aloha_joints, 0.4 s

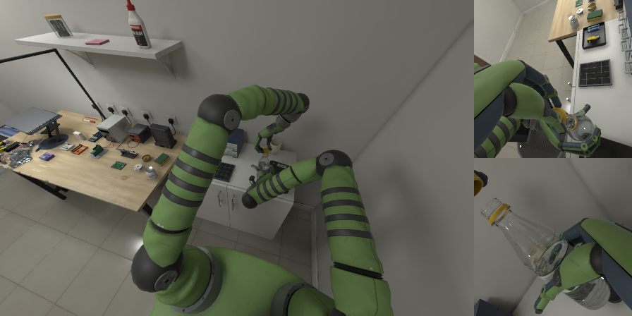R joints -9 76 24 113 31 -104 44, 644 58 130, 88 40 -25, 42 -91 4, 54, tips 14 -3 146, 22 65 143, 6 68 144. L joints -29 51 -1 70 -30 100 157, 620 40 295, 2 -7 -100, 50 -86 7, 27, tips 16 -22 147, 24 -63 144, 6 -65 143. Torso joints 530. Camera 50 23 841, 64 19 -74, 28 -96 0
[-0.509, 0.892, -0.022, 1.218, -0.523, 1.748, 2.739, 0.23, 0.016, -0.022, 0.147, 0.024, -0.063, 0.144, 0.006, -0.065, 0.143, -0.152, 1.334, 0.419, 1.979, 0.537, -1.823, 0.772, 0.46, 0.014, -0.003, 0.146, 0.022, 0.065, 0.143, 0.006, 0.068, 0.144, 0.530]

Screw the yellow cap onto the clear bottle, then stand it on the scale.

[-0.509, 0.898, -0.030, 1.228, -0.520, 1.730, 2.742, 0.10, 0.017, -0.033, 0.147, 0.023, -0.057, 0.141, 0.006, -0.062, 0.143, -0.156, 1.339, 0.421, 1.981, 0.537, -1.830, 0.777, 0.34, 0.016, 0.005, 0.147, 0.022, 0.059, 0.141, 0.006, 0.065, 0.142, 0.530]
